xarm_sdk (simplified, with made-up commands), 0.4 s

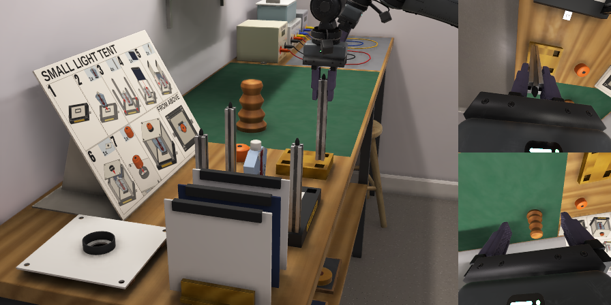R 366 -233 268, 37 1 -93, 0 100 1, 94. L 351 64 215, 0 0 -100, 100 -1 0, 25. Base. Camera 151 1441 606, 28 -89 -36, -95 -30 -1
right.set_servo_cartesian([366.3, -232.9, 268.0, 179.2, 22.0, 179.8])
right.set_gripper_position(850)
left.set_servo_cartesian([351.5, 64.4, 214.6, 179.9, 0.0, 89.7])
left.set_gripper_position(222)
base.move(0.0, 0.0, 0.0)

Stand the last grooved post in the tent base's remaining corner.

right.set_servo_cartesian([366.3, -233.0, 267.5, 179.2, 22.0, 179.8])
left.set_servo_cartesian([348.1, 159.7, 206.3, 179.9, 0.1, 89.7])
left.set_gripper_position(0)
base.move(0.0, -0.1, 0.0)
